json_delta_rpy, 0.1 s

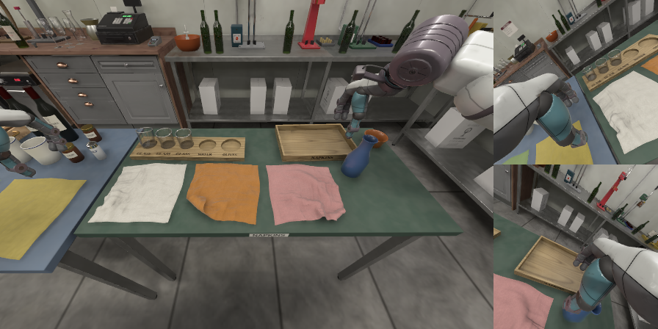R 717 -313 1025, 0 0 -100, 99 -11 0, 79, tips 21 8 153, 33 108 155, 9 108 154. L 564 530 1021, 0 0 -100, -100 1 0, 72, tips 22 -12 153, 34 -104 155, 9 -104 155. Base. Head 0 46. Camera 233 0 1335, 70 0 -72, 0 -100 0

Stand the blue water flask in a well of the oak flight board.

{"right": {"position": {"x": -4.6, "y": -21.9, "z": 1.8}, "rotation": {"roll": 0.0, "pitch": -0.1, "yaw": -0.6}, "grip": 0.67}}
